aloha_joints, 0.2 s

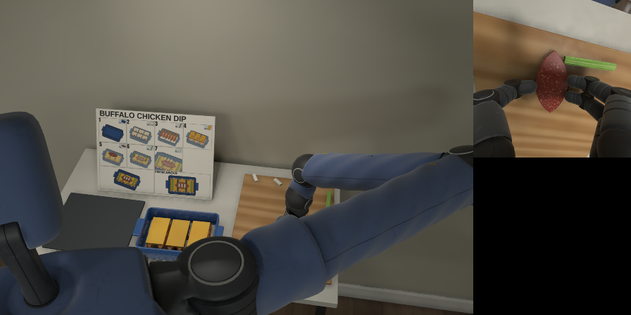R joints 84 81 -119 114 -56 -12 46, 498 -554 28, 2 6 -100, 29 96 7, 49, tips 0 -38 161, 15 33 160, -15 34 160. Torso joints 886. Camera -334 -163 1332, 69 -19 -70, -28 -96 -2
[1.471, 1.408, -2.069, 1.995, -0.970, -0.211, 0.802, 0.32, 0.000, -0.038, 0.161, 0.015, 0.033, 0.160, -0.015, 0.034, 0.160, 0.886]

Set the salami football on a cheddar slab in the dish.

[1.500, 1.406, -2.038, 2.028, -1.038, -0.206, 0.796, 0.22, 0.000, -0.030, 0.159, 0.015, 0.026, 0.158, -0.015, 0.027, 0.158, 0.886]
